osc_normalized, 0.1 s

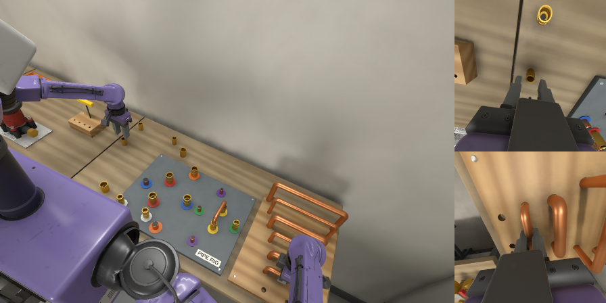R 313 -540 905, 0 0 -100, 100 -3 0, 13. L 565 288 921, 0 0 -100, 0 -100 0, 36. Base. Camera -39 -369 1741, 66 18 -73, 40 -91 14

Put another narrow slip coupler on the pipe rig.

[0.001, 0.001, 0.104, 0.000, 0.000, 0.000, 1.00, 0.000, 0.000, 0.000, 0.000, 0.000, 0.000, 0.23, 0.000, 0.000, 0.000]
